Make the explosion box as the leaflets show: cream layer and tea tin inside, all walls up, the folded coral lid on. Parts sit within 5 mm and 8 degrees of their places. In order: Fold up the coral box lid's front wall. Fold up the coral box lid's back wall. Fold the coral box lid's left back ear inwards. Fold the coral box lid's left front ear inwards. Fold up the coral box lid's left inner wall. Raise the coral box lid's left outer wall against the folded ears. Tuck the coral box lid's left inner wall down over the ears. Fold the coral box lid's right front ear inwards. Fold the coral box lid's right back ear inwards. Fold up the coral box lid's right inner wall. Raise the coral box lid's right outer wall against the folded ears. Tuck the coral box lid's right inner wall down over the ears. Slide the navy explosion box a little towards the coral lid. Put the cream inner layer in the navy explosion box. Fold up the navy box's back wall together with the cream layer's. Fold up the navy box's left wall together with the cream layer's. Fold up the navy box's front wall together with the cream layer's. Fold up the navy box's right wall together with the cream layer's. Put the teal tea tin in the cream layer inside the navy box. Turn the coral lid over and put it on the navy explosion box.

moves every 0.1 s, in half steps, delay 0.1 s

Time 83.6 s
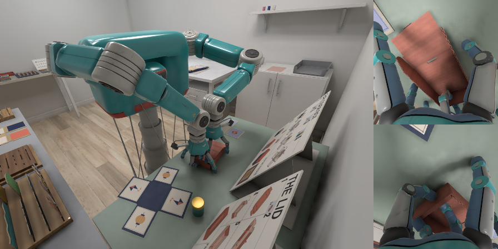C531 R506625379500600500558500582002t500493610i578500621m500508610r421500620e461522352 L521622398501600502593500463112t500563623i596500609m500438623r398500603e568543447

Rt500504498 Lr505500504
Rt500503498m500494496 Lr505500504
Lr505500504
Ri498500501m500495496r503500502 L502504504r505500504
Rr502500501 Lr505500504
Ri499500500m500495497 Lr505500504
Rt500502499r502500501 Lr505500504
Rr501500501 Lr505500504
Lr506500504
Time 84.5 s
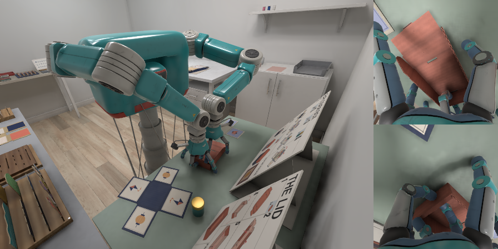C531 R506625379500600500558500582002t500493610i578500620m500508610r421500620e461522352 L521622398501600502593500463112t500563623i596500609m500438623r398500603e568543447

Ri501500500r501500500 Lr506500504
Rm500496497r500500499 L502498501r506500504
Ri502500499r498500499 L498492499503500500500r506500504
Rt500501499i503500498m500497498r497500499 L495494496496500502500r505500504
Ri504500498r497500499 L494498495486498504500r503500502
Rt500501500i504500498r498500499 L494498495479498509500r503500501
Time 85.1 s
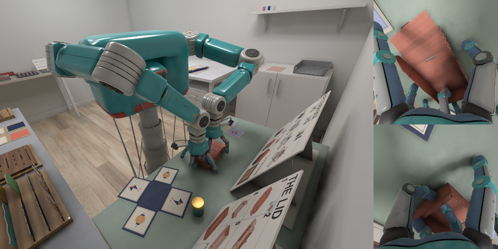C531 R506625380500600500558500582002t500493610i580500619m500508610r418500619e461523352 L521621397499600499593500463112t500563623i596500609m500438623r404500608e568543449

Rr498500499 L495496493477500509500r500500498
Ri502500499r498500498 L495496496485500506500r497500497
Ri502500499r498500498 Lr497500497
hold
hold
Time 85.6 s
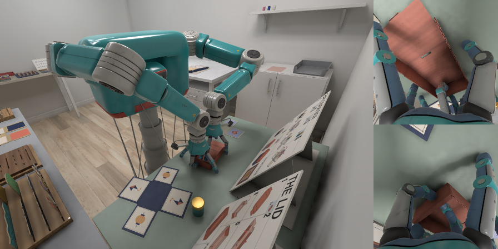C531 R506625380500600500558500582002t500493610i585500617m500508610r416500617e461523352 L520621395494599486593500464112t500563623i596500609m500438623r407500612e571545453

Ri501500499m500498499r498500499 L502498504505500497500
Rt500501500i502500499r498500499 L503498505511500496500
Ri503500498r497500498 L502498504511500496500
Ri503500498r497500498 L502498504508500496500
Rt500500501i503500498m500499500r496500498 L502498504509500495500
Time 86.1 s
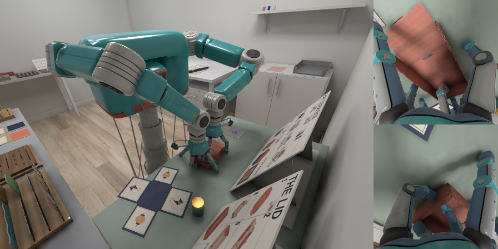C531 R506625380500600500558500582003t500492610i588500615m500509610r413500615e461523352 L521621396497600493593500464112t500563623i596500609m500438623r408500612e569544450

Ri503500498r497500498 L503498505512500495500r497500498
Ri502500498r498500498 L504498508514500496500r497500498
Ri503500497r497500498 L505500509514500496500r498500498
Rt500501499 L503500505509500495500r498500498
Ri504500496 Lr499500499
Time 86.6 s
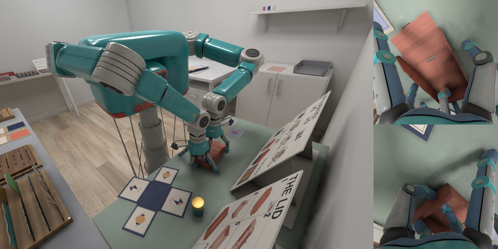C531 R506625380500600500558500582003t500492611i590500614m500509610r410500614e461523352 L522620398500600502593501463112t500563623i596500609m500438623r402500607e568542447

hold
L500502503
Lr501500501
hold
Ri504500497m500499500 Lr502500502
Ri501500499m500499500r499500500 Lr503500502
Rt500499500i499500500m500501500
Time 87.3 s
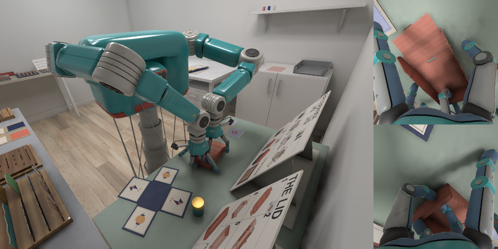C531 R506625380500600500558500582003t500492610i591500613m500509610r408500612e461523352 L522620398501600503593500463112t500563623i596500609m500438623r400500605e568542447

Ri499500501 Lr503500503
Rr500500501 Lr503500502
Lr503500502
Ri499500501 Lr503500502
Rm500499500r501500500 Lr504500502
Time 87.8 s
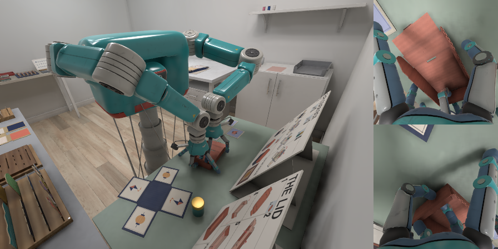C531 R505626380500600500558500582005t500491611i591500614m500510610r408500612e461523352 L521620398501600503593500463112t500563623i596500609m500438623r402500606e568542447

Lr504500503
Lr504500502
Rr498500499 Lr504500502
Lr503500501
Rr496500497 Lt500495500m500504500r502500501
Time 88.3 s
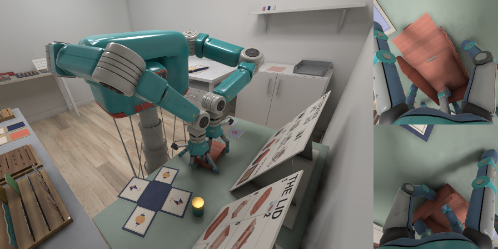C531 R506626380500600500558500582005t500491611i590500614m500510611r410500614e461523352 L521620398501600502593500463112t500563623i596500609m500438623r403500607e568542447

Rr498500498 Lt500491500m500507500
Lt500496501m500506501
Lt500492501i498500502m500513501r504500504
Rm500499499r501500501 Lt500489501i495500504m500520501r507500506
Rr502500502 Lt500489500i493500506r508500507
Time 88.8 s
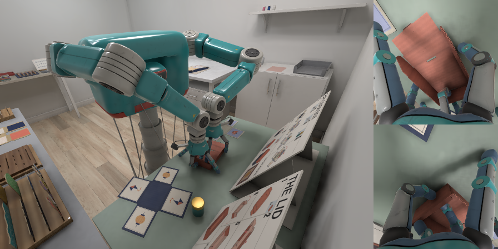C531 R506626380500600500558500582005t500491611i590500614m500510611r408500612e461523352 L521620398501600502593500463094t500554624i595500610m500446624r403500607e568542447

Lt500489499m500517499r507500506
Rr499500500 Lt500489499i495500504m500517498r506500505
Lt500489498i495500503m500518497
Rm500498499 Li496500503r505500505
Lt500493499m500512498
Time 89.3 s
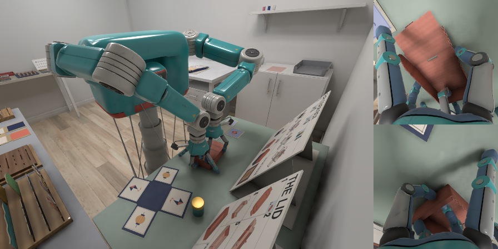C531 R506626380500600500558500582005t500491611i590500614m500510610r409500613e461523352 L521620398501600503593500463085t500549623i586500617m500451624r401500606e568542447

Lt500496500i496500502m500508499r505500505
Lt500498500i499500500m500505500
Lt500499500i502500499m500503500r506500506
L502502504t500501500i501500499m500502500r507500506
L503506505i502500499m500501500
L505510507t500501500i503500498r506500505
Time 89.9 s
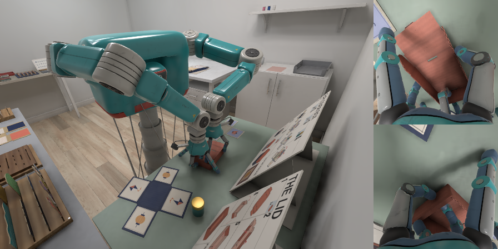C531 R506626380500600500558500582005t500491611i590500614m500510610r409500613e461523352 L522620398501600503593500463088t500550623i585500617m500449623r401500606e568542447

L505514509i505500496m500501500r505500505
Rm500498499 L505514509t500501500i505500496m500499500r505500505
L505514509r506500505
L505514509i504500497
Lt500499500m500502500
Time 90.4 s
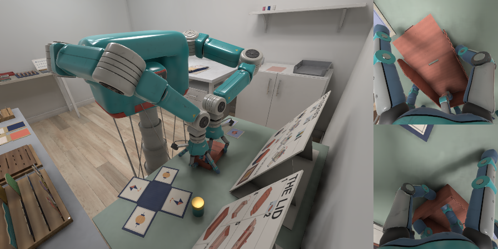C531 R506626380500600500558500582005t500491611i590500614m500510611r409500613e461523352 L522622399501600501593500463091t500552623i591500613m500447623r397500601e568544449

Li503500498r508500508
Rm500497498 Lr508500508
hold
Li501500499
hold
hold
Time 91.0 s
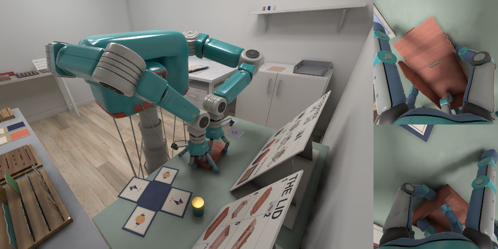C531 R505626380500600500558500582005t500491611i590500614m500509610r409500613e461523352 L523623399501600501593500463090t500551623i593500611m500448623r400500605e569544449

Rt500501500 Lm500501500
R500496500
Lr505500505
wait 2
Rt500501499m500499499 L500502503r503500503
L499498502i501500500m500501500r501500501
L497492500t500501500m500499500r499500500e495490488
R499496502 L497484500
L499470502t500502500i500500501m500498500r500500499
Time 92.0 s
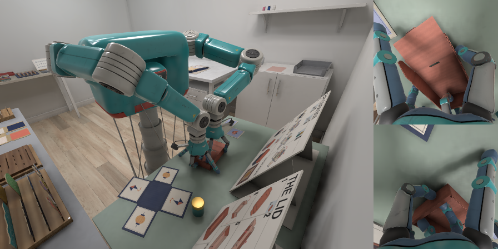C531 R506625379500600500558500582004t500491611i590500614m500509610r409500613e461523352 L523622399501600503593500463091t500552623i593500611m500447623r400500605e568542448

Rt500499499m500500499 L500460503t500501500i498500502m500499500r499500499
R499496502 L503468505t500508500i501500499m500493500r500500501
Rt500496499m500504499 L504482508t500509500i502500498m500492500r500500501
R499494502t500496500m500504500 L502490507r503500503
R499494502m500504500 L500496503r503500503
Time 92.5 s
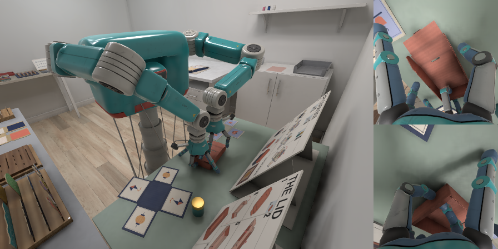C531 R506625380500600500558500582008t500489610i590500614m500511609r409500613e460522352 L523615400502600504593500463106t500560623i592500612m500441623r401500606e570538449

Rt500498501i503500497m500502501r497500497
R499496502i505500496m500501502r496500496
Ri504500497r497500497
Rr494500495
Ri504500497
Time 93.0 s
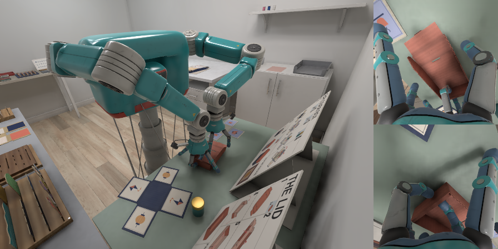C531 R506625380500600500558500582014t500486611i593500612m500514611r409500613e460522352 L523615400502600504593500463109t500562623i592500612m500439623r403500608e570538449

Ri503500497
Rt500497501m500503500 L500494503
Ri503500497r499500499 L507486514
R500496503t500496500i502500498m500504500 L518478525
R500490503m500503500 L537482539
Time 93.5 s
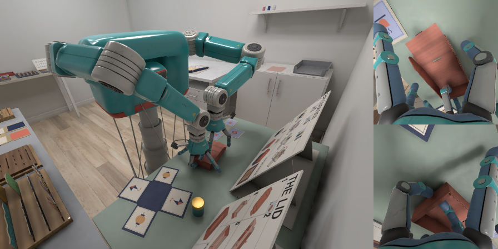C531 R506625380500600500558500582019t500484611i594500611m500516611r404500609e460522352 L525613402502600504593500463109t500562623i592500612m500439623r403500608e572536452

R500478503 L549492547
R500448500t500499500i502500498 L534498534
R497426495
R481446476
R468478460502496501500t500501500i502500498m500499500e470478470 L497498500502496501500t500497500i504500496m500503500
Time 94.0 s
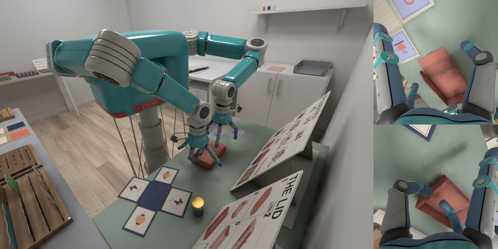C531 R505613379500600500558500582023t500481611i592500612m500518611r404500608e457513348 L532612410502600504593500463109t500562623i592500612m500439623r403500608e576534460

R466490469500470506500e477486478 L493498499506470502500t500495501i504500497m500506501r501500501
R468486491500442513500i502500498 L484496500510444503500t500496500m500503500
R469482503500430516500i505500496 L482496503512432505500t500497500m500504500
R471480504501428517500 L480496502513430506500i502500498m500503499e493510489
R470482501501428517500 L482496500515430504500t500498500m500504500
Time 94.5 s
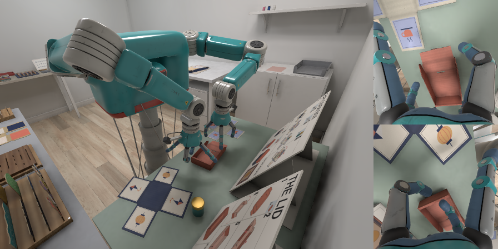C531 R496610374491600498519503598022t500482611i593500612m500517611r404500608e453511345 L529612410495599511600504505099t500557624i595500609m500444623r404500609e575537458

R472484502501428517500e505492507 L483496501515430504500t500494500m500505500r500500499
R475492505500432516500 L483496501513430506500t500497500m500505500
R479504506500440513500 L483496501512430505500t500494500m500508500
R489530509501456508500 L482498503512430505500t500491499m500512497
R501548511500472506500 L482496503512434505500m500512495
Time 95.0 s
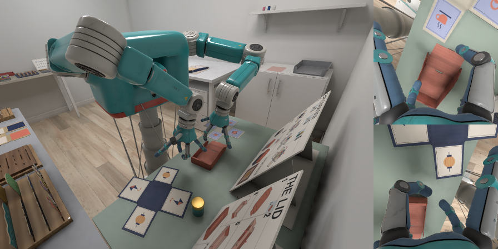C531 R489609374480597490458501591022t500482611i596500609m500517611r404500608e455513347 L524611410481597517575503566085t500551624i596500608m500452623r407500611e575540459

R504534508500486503500 L489496501507458504500t500493499m500512492
R502510504 Lt500494497m500513490
R499498502500500500500 Lt500492494m500512493
Lt500489491m500511496
Lt500488491m500510498
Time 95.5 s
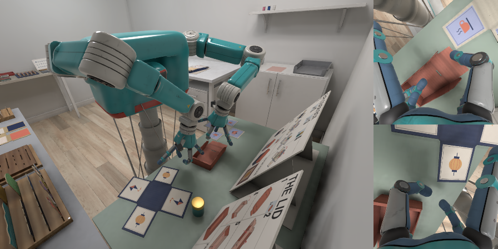C531 R490615376479597488450500586022t500482611i596500609m500517611r404500608e457517348 L522611410475596515556501583052t500537619i596500608m500471612r407500612e575541460

Lt500491494m500506499
L499498502t500494497m500506499
Lt500496499m500505500
Lt500496500
Lt500496500m500502500
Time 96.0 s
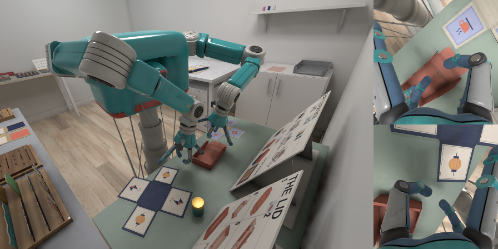C531 R490615376479597488450500586022t500482611i596500609m500517611r404500608e457517348 L522611410475596515556501583031t500525611i596500608m500481611r407500612e575542460

Lt500493500
R500502500 Lt500497499i499500501m500503498r497500497
R498518499497500503500 Lt500497500i500500501m500500501r496500497
R496532499496502505500e512524513 Lt500499499m500503499
R493530499497502503500e509520511 Lt500496498i497500503m500507497r499500499
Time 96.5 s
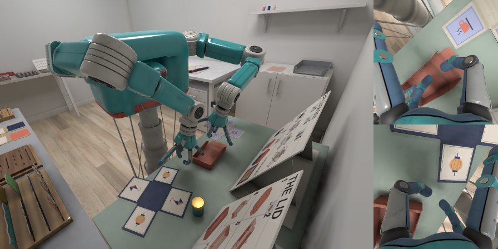C531 R490618375477597487450500587022t500482611i596500609m500517611r404500608e459520349 L522611410475596515557501582022t500519611i596500608m500483611r407500611e575541460

R490524497 Lt500499500i500500499m500499500r497500497
R485526493 Lr497500497
R482528493 Lr497500497
R488522495 Lt500500501i503500497r497500497
Rr509500509
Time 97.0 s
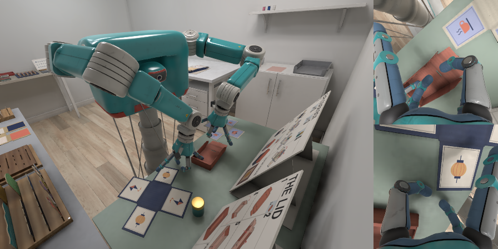C531 R487624374480597488450500587022t500482611i596500609m500517611r396500600e457522347 L522611410475596515557501582021t500518611i593500611m500483611r407500611e575541460

Rr511500511
Rr512500511
Rr513500512 L500504500
Rr514500513 L499532502503502500500
R496512499 L491552508504504498500
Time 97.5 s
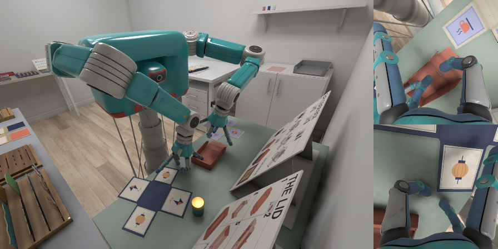C531 R488624374482598489450500587022t500482611i596500609m500517611r397500602e457522347 L522613410475596516557501582021t500518611i593500611m500483611r407500612e574543460

Rr514500513 L469534518
R494510500r515500514 L450508526e495506491
Rr516500514 L445496516r495500496e491504482
Rr515500513 L450496500499500502500
R496510499r516500514 L460498485497500503500
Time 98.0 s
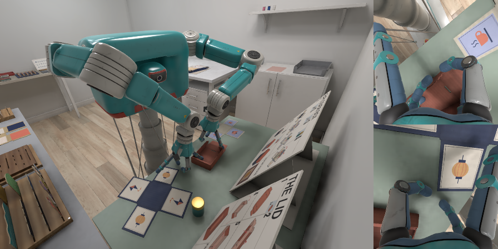C531 R488624374482598489450500587022t500482611i596500609m500517611r398500603e457522347 L512619414476596517558500582021t500518611i593500611m500483611r406500611e571547456

Rr517500514 L472502477495500503500r496500496
R497510500r521500517 L485504472493500505500r496500496
Rr522500517 L493504474493500505500r498500498
Rr522500517 L500502484
Rr521500516 L498498493r498500498
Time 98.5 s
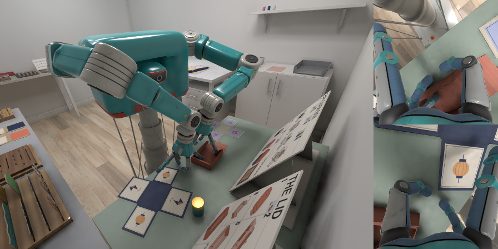C531 R488624374482598489450500587022t500482611i596500609m500517611r400500604e457522347 L506620408473595513558505581021t500518611i593500611m500483611r403500608e569550452

L484494497499500502500r498500498
Rr521500516 L474484499497500503500r499500499
R493512499r522500516 L484460513500500500500r501500500
Rr523500516 L506442524501500493500
Rr524500517 L544460516494500476500r499500499
